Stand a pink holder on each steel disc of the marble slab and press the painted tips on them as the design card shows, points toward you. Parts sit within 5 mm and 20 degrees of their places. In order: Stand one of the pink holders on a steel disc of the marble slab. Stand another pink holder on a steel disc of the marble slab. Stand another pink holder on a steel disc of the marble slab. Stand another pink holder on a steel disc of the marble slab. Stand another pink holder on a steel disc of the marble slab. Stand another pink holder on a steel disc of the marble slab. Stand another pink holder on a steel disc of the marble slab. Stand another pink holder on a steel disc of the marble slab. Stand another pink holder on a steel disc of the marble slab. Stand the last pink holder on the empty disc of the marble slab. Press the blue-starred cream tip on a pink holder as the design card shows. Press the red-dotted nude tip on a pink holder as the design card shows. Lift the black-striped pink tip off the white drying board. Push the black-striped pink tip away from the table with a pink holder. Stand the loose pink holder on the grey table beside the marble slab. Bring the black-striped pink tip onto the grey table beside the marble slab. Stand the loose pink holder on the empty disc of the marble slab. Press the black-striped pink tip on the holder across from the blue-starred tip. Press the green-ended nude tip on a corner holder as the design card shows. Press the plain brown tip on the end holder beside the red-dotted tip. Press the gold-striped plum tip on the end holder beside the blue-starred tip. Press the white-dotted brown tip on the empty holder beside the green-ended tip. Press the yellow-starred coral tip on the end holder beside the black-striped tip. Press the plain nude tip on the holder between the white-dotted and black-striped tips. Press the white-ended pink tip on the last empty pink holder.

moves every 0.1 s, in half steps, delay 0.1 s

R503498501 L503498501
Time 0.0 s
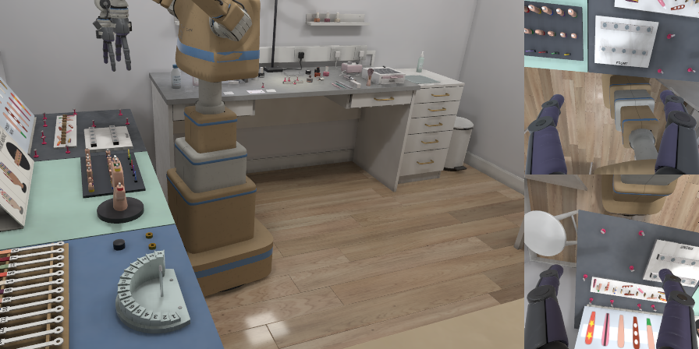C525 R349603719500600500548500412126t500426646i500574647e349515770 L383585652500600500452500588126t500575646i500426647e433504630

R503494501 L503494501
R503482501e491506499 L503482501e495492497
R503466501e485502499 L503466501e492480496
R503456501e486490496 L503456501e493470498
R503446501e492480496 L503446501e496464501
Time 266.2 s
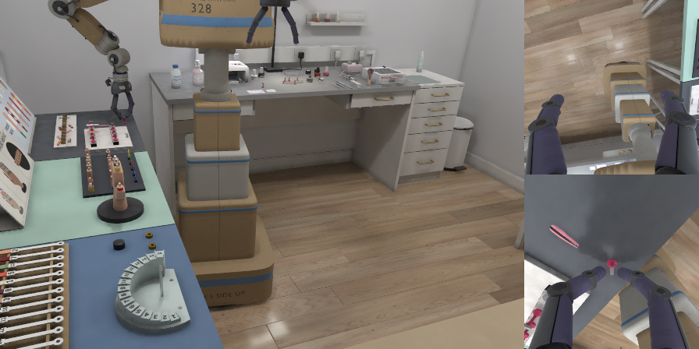C525 R364651703500600500557500582014t500484646i500515646e322543692 L510554616500600500402500481126t500575646i500426647e548479654

Rt500504500i500496500
Rt500504500i500496500
Rt500504500i500496500
Rt500504500i500495500
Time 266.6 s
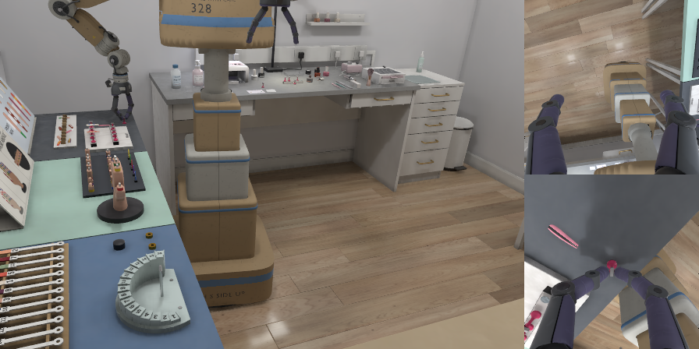C525 R364652702500600500557500582005t500489646i500511646e322543692 L510554616500600500402500481126t500575646i500426647e548479654

Rt500501499i500498499
Rt500504498i500493497
Rt500507496i500489494
Rt500508496i500488494
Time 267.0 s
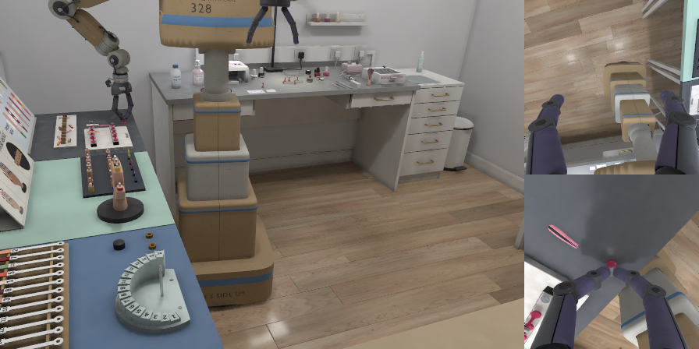C525 R364652702500600500557500582002t500490646i500509646e322543692 L510554616500600500402500481126t500575646i500426647e548479654

R500496500500496500500t500508497
R499482484500482500500
R497468465500462500500
R493462437500436500500
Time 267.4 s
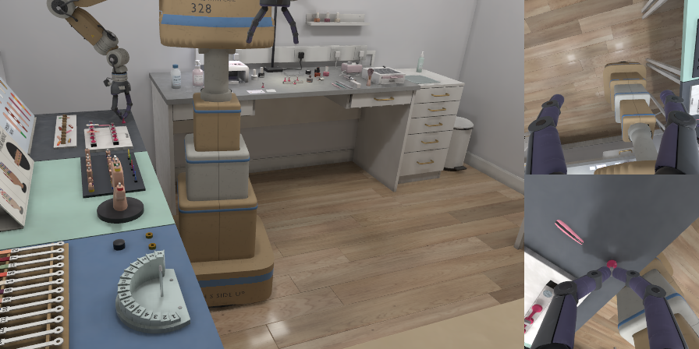C525 R363650700500600500549500587001t500491646i500508646e322542690 L510554616500600500402500481126t500575646i500426647e548479654

R493462416500418500500
R492464408500408500500
R490472415500412500500
R492488437500434500500
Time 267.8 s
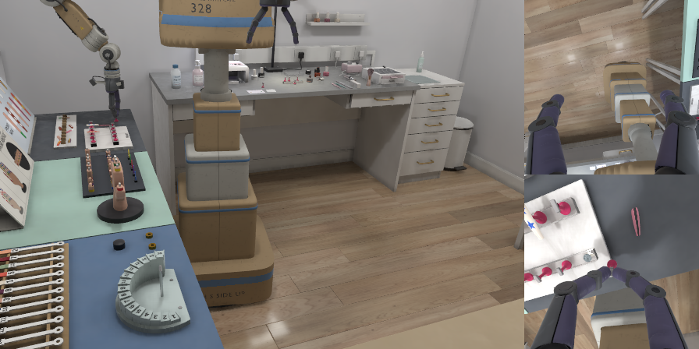C525 R362643682500600500491500600000t500491646i500508646e320532677 L510554616501600500402501481126t500575646i500426647e548479654

R495500460501458502500
R498502482500478500500
hold
R501498502500500500500
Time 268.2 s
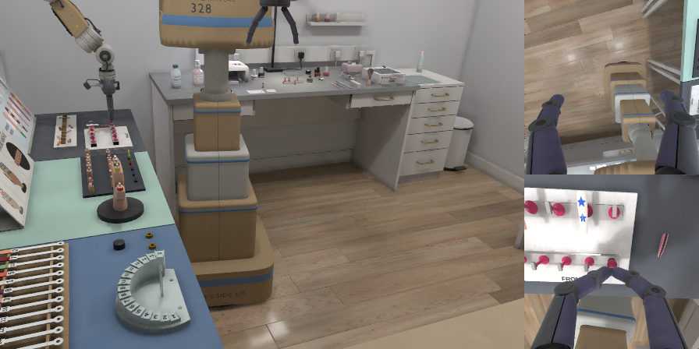C525 R360643674500600500463500593000t500491646i500508646e320530673 L510554616501600500402500481126t500575646i500426647e548479654

hold
hold
R503504503
R503512503
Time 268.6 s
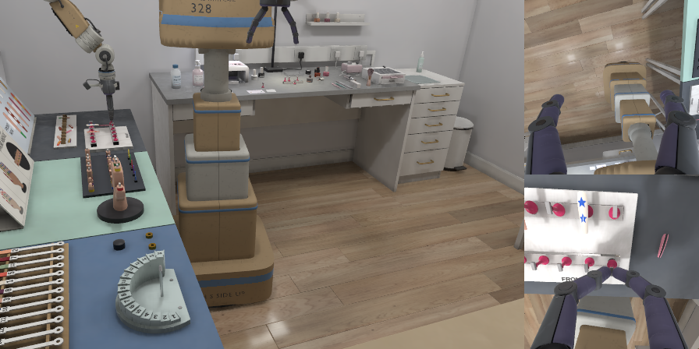C525 R360643674500600500464500593000t500491646i500508646e320530673 L510554616500600500402500481126t500575646i500426647e548479654

R503512501
R501508502t500506497i500492497
Rt500502499i500497499
Rt500499500i500501500
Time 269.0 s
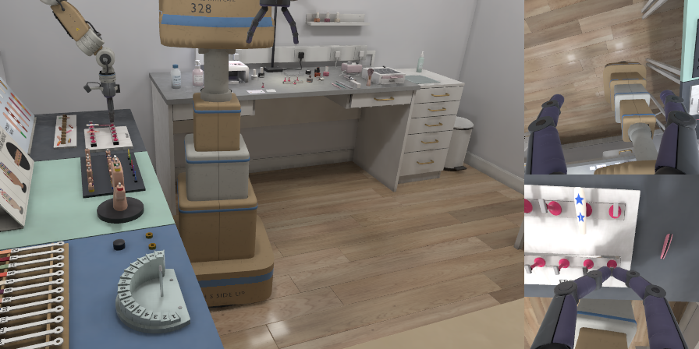C525 R360645674500600500464500593001t500491645i500508646e320532674 L510554616500600500402500481126t500575646i500426647e548479654

Rt500497500i500503500
Rt500495500i500505500
hold
Rt500497500
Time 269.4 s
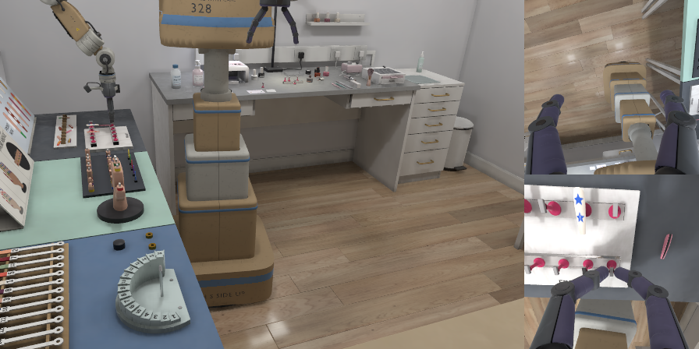C525 R360645674500600500464500593008t500487646i500512646e320532675 L510554616500600500402500481126t500575646i500426647e548479654

Rt500498500
R503494503i500501500
R503480503i500501500
R501466502
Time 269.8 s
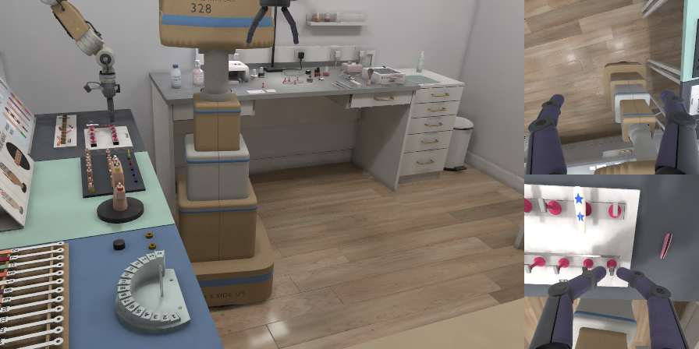C525 R361645674500600500464500593013t500485646i500514646e320532674 L510554616500600500402500481126t500575646i500426647e548479654

R501464502
R501468502
R501480504
R501492504
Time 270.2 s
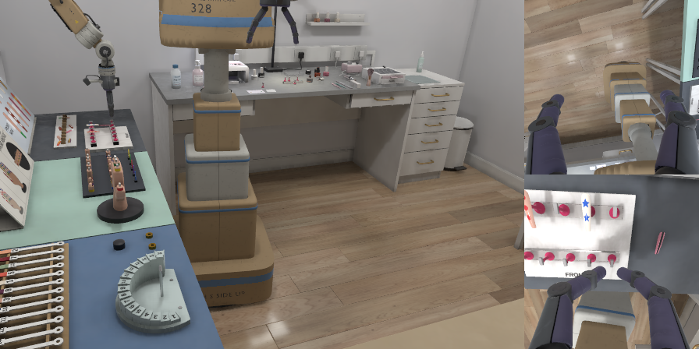C525 R360638674500600500464500593013t500485646i500515646e320526672 L510554616500600500402500481126t500575646i500426647e548479654

hold
hold
Rt500496502i500504502
Rt500483505i500517505
Rt500464505i500538505
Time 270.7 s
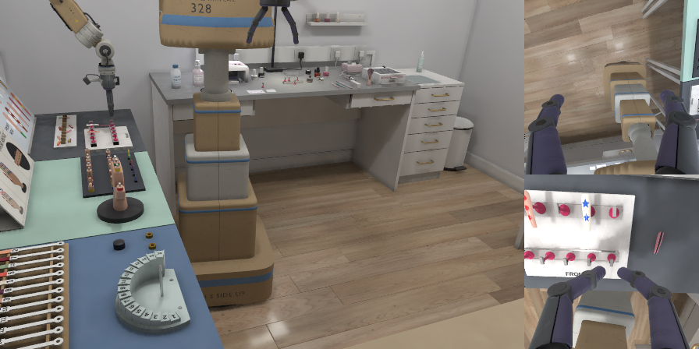C525 R361638674500600500464500593018t500482647i500517647e320525672 L510554616500600500402500481126t500575646i500426647e548479654

Rt500454501i500550500
R501496502t500460496i500543495
Rt500476495
Rt500487496
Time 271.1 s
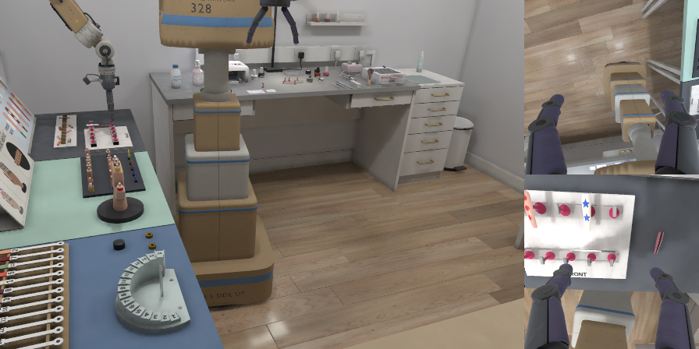C525 R360638674500600500464500593117t500433649i500567649e320525671 L510554616500600500402500481126t500575646i500426647e548479654

hold
Ri500502500
Rt500500499
R501492504t500513500i500487500
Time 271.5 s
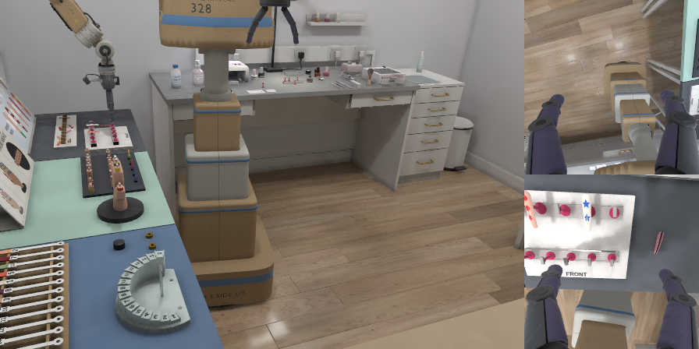C525 R360638674500600500464500593126t500424646i500574646e320525671 L510554616500600500402500481126t500575646i500426647e548479654

R501480504i500488500
R498468501t500512500i500489499
R491458499t500508500i500490499
R479454494t500506500i500489500
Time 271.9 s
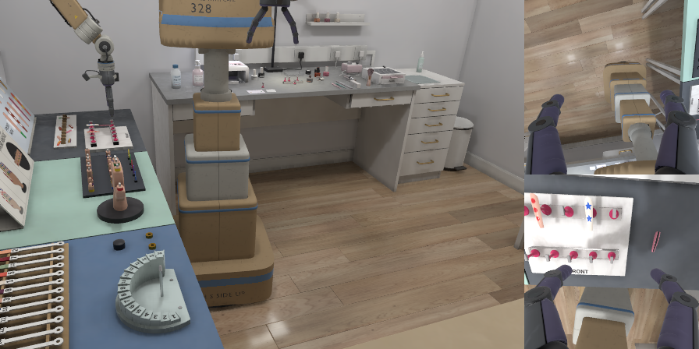C525 R360633674500600500464500593105t500439646i500561647e320522670 L510554616501600500402501481126t500575646i500426647e548479654

R465456489t500505500i500488500
R453458484t500505500i500487499
R449460486t500507500i500488495
R445462487t500508500i500487489
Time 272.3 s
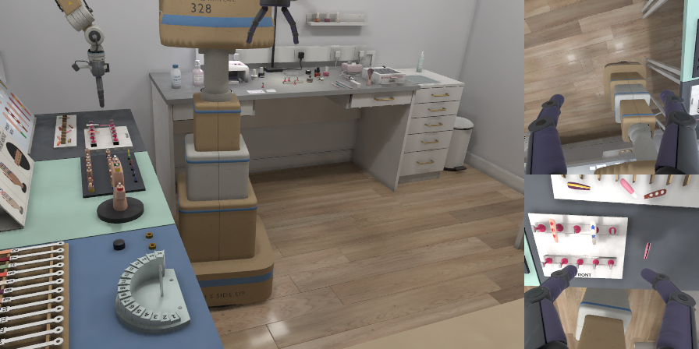C525 R352624671500600500464500593083t500446646i500546646e323507664 L510554616501600500402501481126t500575646i500426647e548479654

R442464486t500508500i500487486
R442466486t500508497i500489489
R441468488t500508493i500490494
R440472491t500508490i500491498
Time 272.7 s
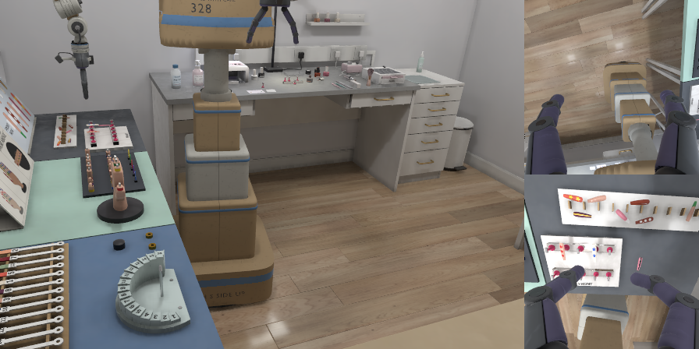C525 R339617668500600500464500593057t500457645i500530632e327493661 L510554616501600500402501481126t500575646i500426647e548479654

R436476492t500512487i500487499
R437482494t500511490
R435486496500502500500t500509494i500495500
R435494501t500506498i500496500
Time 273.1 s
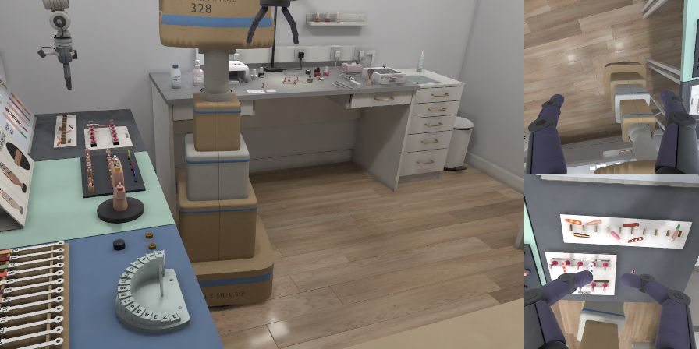C525 R326613666500600500464500593031t500470631i500518631e330487661 L510554616500600500402500481126t500575646i500426647e548479654

R435504507t500505500i500498500
R447520518498502501500t500504500
R463536529t500507500
R487544536501502502500
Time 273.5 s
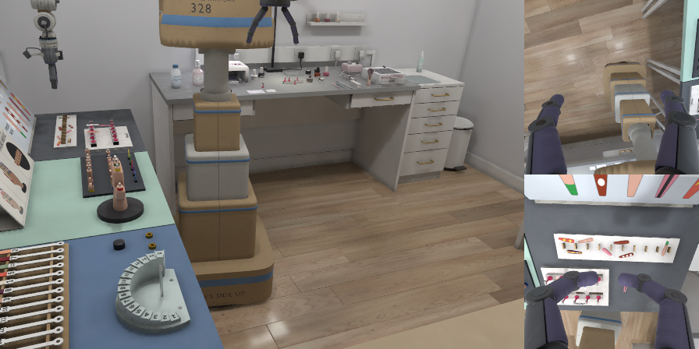C525 R313616668501600500465500594022t500476630i500515631e328490663 L510554616500600500402500481126t500575646i500426647e548479654

R505548539501502502500t500505500
R519548538499502503500t500504500
R532546538t500500499i500498499
R537544536t500503498i500493497
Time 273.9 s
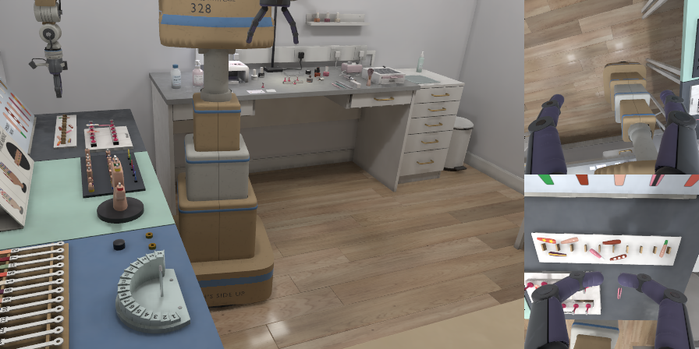C525 R314627675500600500467500594016t500483630i500515630e323501666 L510554616500600500402500481126t500575646i500426647e548479654

R539542535t500501499i500498499
R541542533500502500500t500504499i500495498
R542540532t500501501i500504502
R546540531
